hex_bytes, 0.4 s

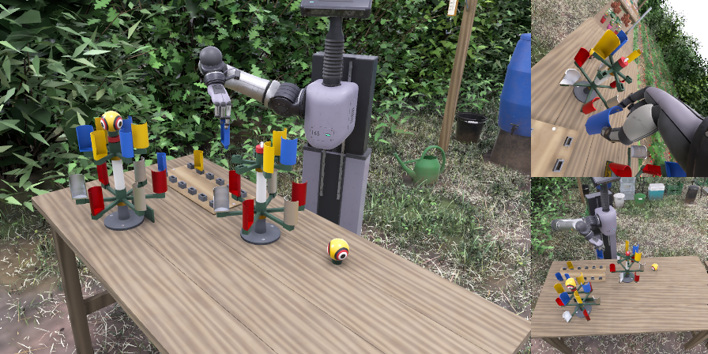R -118 394 1275, -1 100 1, 34 1 -94, 24, tips 13 14 104, 13 63 105, 6 38 53, -8 36 47. Base. Camera 686, 1 41 91, 100 -2 0

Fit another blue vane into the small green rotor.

A14BCC6577E87F993DE3D800800800800800800800800800800800800800800800
